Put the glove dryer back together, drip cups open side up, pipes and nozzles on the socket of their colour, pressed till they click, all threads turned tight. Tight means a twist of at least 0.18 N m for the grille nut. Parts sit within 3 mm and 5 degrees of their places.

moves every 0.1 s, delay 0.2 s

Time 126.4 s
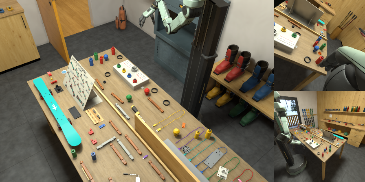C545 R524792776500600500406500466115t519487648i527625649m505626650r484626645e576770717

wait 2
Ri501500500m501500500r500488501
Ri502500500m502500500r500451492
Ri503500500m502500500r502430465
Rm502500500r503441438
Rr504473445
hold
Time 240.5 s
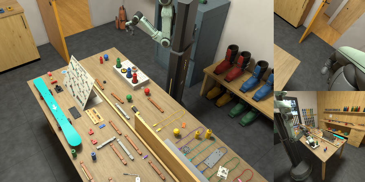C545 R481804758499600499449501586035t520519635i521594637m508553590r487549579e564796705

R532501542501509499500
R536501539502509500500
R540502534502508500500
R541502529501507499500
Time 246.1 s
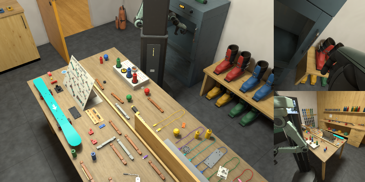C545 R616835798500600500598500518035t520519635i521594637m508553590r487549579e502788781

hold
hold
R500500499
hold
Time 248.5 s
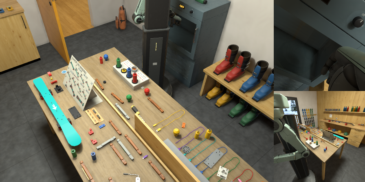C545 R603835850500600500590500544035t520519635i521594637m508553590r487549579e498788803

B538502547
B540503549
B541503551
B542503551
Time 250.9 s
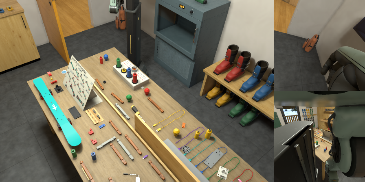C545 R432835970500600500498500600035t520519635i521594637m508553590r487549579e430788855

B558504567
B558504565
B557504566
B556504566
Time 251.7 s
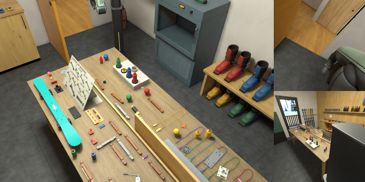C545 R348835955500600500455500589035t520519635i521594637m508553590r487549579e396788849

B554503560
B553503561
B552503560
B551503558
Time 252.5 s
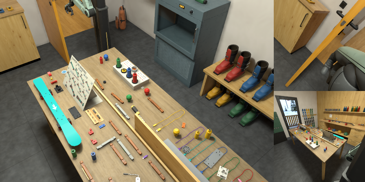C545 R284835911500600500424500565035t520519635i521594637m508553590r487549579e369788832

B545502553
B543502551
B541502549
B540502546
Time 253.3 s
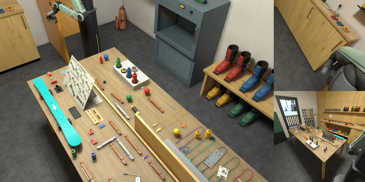C545 R248835859500600500407500538035t520519635i521594637m508553590r487549579e354788812

B531501537
B529501534
B527501533
B525501530
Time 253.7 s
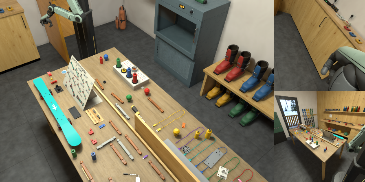C545 R240835837500600500403500526035t520519635i521594637m508553590r487549579e350788803

B523501527
B521501524
B519500522
B517500520
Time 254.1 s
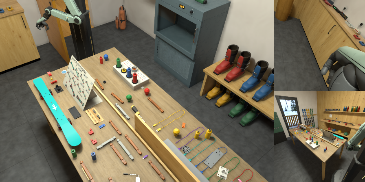C545 R235835820500600500401500517035t520519635i521594637m508553590r487549579e348788796

B515500519
R500500501 B513500516
B511500513
B508500511
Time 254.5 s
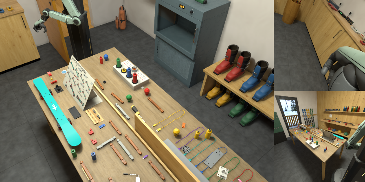C545 R232835810500600500401500512035t520519635i521594637m508553590r487549579e346788792

B506500509
B504500507
hold
hold
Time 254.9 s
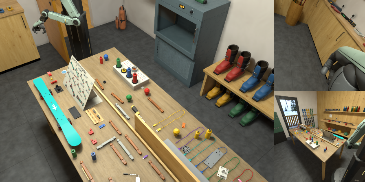C545 R232835805500600500400500509035t520519635i521594637m508553590r487549579e346788790

hold
hold
B502500505
B504500512
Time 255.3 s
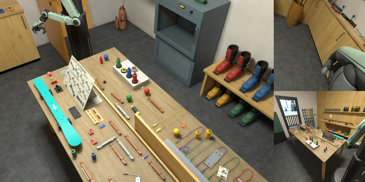C545 R232835805500600500400500509035t520519635i521594637m508553590r487549579e346788790

B505500519
B506500525
B508500531
B510500537
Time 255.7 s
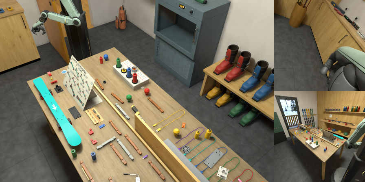C545 R232835798500600500400500504035t520519635i521594637m508553590r487549579e347788789

R500500499 B511500542
B512501547
B513501552
B515501555
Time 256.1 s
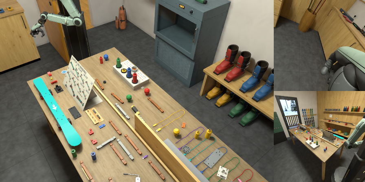C545 R234835780500600500401500488035t520519635i521594637m508553590r487549579e349788790

B516501558
B516501561
B516501564
B517501565
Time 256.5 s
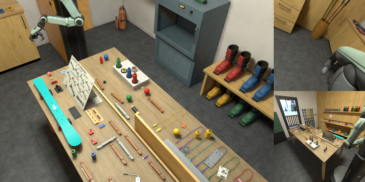C545 R240835759500600500405500470035t520519635i521594637m508553590r487549579e351788790

B517501566
B517501566
B517501567
B517501565
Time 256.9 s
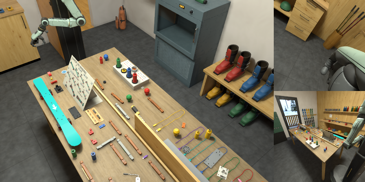C545 R252835738500600500413500451035t520519635i521594637m508553590r487549579e354788791

B516501563
B515501561
B515501558
B514501554
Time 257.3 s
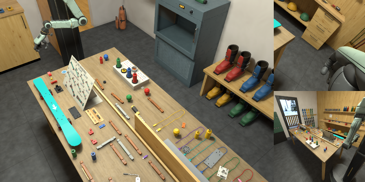C545 R266835720500600500424500435035t520519635i521594637m508553590r487549579e356788792

B513501550
B512501545
B510501540
B508501534
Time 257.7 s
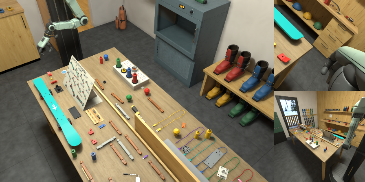C545 R278835710500600500434500425035t520519635i521594637m508553590r487549579e358788793

B507501529
B506501522
B504501516
B502501509
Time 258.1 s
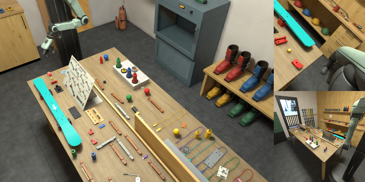C545 R287835704500600500441500419035t520519635i521594637m508553590r487549579e359788794

hold
R499500501
hold
hold
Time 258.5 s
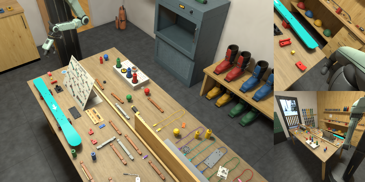C545 R288835703500600500442500419035t520519635i521594637m508553590r487549579e359788794

hold
R506504495500495500500 B500500500
R513509490500489500500
R520514485500483500500
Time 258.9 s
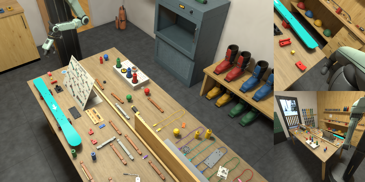C545 R290836702500600500447500415035t520519635i521594637m508553590r487549579e359788795

R525519482500478500500
R528521478500475500500
R530522477500474499500
R531522477499474499500
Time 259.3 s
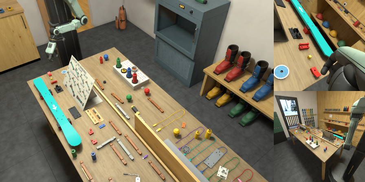C545 R300844695499600501473500404035t520519635i521594637m508553590r487549579e354789794

R530522477499474499500
R529523478499475499500
R525523481499479499500
R515522489500487499500
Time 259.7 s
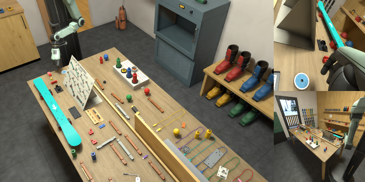C545 R313854684499600500513500401035t520519635i521594637m508553590r487549579e345792789

R505519496
R501511499
R500503500499500500500
hold
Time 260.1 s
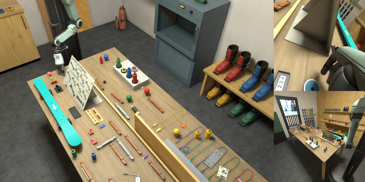C545 R317862681500600501524501403035t520519635i521594637m508553590r487549579e343794786

hold
hold
R498505500
R497511500499500500500
R498514499
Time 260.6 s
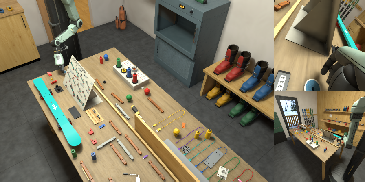C545 R317862681500600500524500403035t520519635i521594637m508553590r487549579e343794786

R500514499
R501511500
R501508501
R500504500
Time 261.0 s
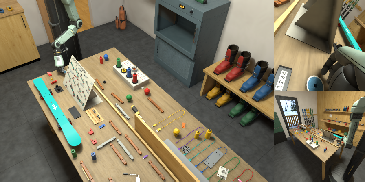C545 R316868681500600499524499403035t520519635i521594637m508553590r487549579e342794785

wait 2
Rt501502497i500498497
Rt502505494i501495494
Rt502505494
Rt501504496i501496497
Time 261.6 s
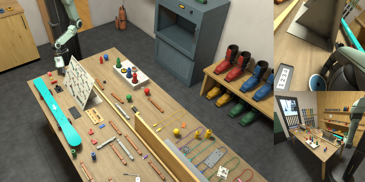C545 R316870681500600499524499403033t521520634i521592635m508553590r487549579e342794785

Ri501496499
Rt500502500i500495500
Ri500495500
Rt499499501i500498499
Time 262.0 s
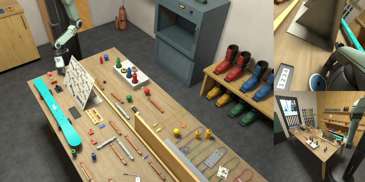C545 R316870681500600499524499403026t522525628i522587630m508553590r487549579e342794785

R500501501t500503500i501495498m500500497r500500498
Rt500507499i501492497m500499496r500500496
Rt500508498
Rt501511496i502490497m500500496r500500497
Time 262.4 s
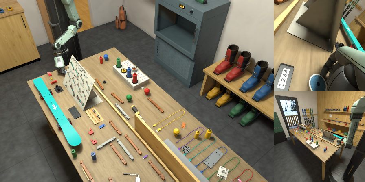C545 R316870681500600499524499403026t522524630i522585630m508552587r487549577e342794785

Rm500500496r500500497
Rm500500496r500500497
Rt500510497m500500496r500500497
Rm500500496r500501497
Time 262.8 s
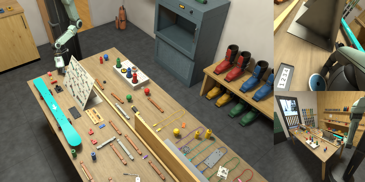C545 R316870681500600499524499403025t522525630i523586631m508552583r487549574e342794785

hold
Rm501501497r500501497
hold
R500498500
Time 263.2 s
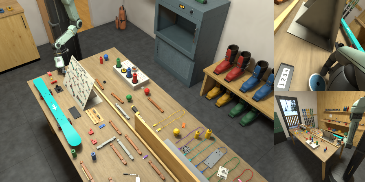C545 R316870681500600499524499403025t522525630i523586631m508552579r487550570e342794785

R500496500t500510496m500501498r499502499
R500494499
R500494499
R500494500
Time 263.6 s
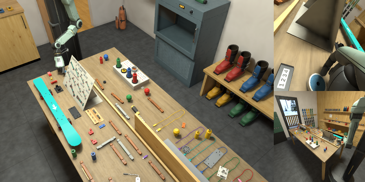C545 R316869681500600499524499403026t522525629i523586631m509554576r486551568e342794785

R500494500
R500496500
hold
hold
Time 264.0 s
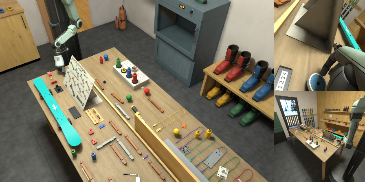C545 R316866681500600499524499403026t522525629i523586631m509554575r486552568e343794785

R500488500
R501475500500499499500
R504462500500498499500
R507453500500496500500
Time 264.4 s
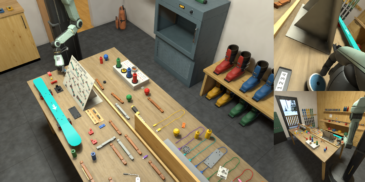C545 R317860681500600499525499403026t522525629i523586631m509554575r486552568e343793786

R510449500500494500500
R512448500501493500500
R514447500501493500500
R516447499500492499500
